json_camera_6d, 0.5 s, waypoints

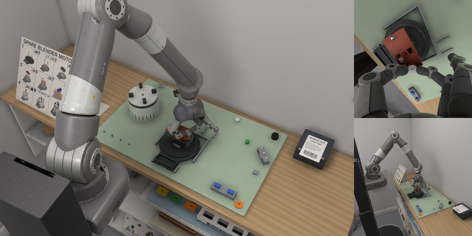R 44 57 1421, 2 68 73, 89 -34 29, 17, tips 0 -23 158, 30 95 176, 0 18 159, -30 105 172. Base. Camera 1197, -2 -68 -73
{"arm": {"position": [0.044, 0.057, 1.421], "rotation": [-0.449, -0.650, 0.613, 0.893, -0.340, 0.294], "gripper": 0.017, "thumb": [0.000, -0.023, 0.158], "index": [0.030, 0.095, 0.176], "middle": [0.000, 0.018, 0.159], "ring": [-0.030, 0.105, 0.172]}, "base": [0.000, 0.000, 0.000]}

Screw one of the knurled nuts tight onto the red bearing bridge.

{"arm": {"position": [0.044, 0.057, 1.422], "rotation": [0.027, -0.730, 0.683, 0.999, 0.006, -0.033], "gripper": 0.001, "thumb": [0.000, -0.010, 0.151], "index": [0.030, 0.096, 0.176], "middle": [0.000, -0.003, 0.148], "ring": [-0.030, 0.109, 0.170]}, "base": [0.000, 0.000, 0.000]}
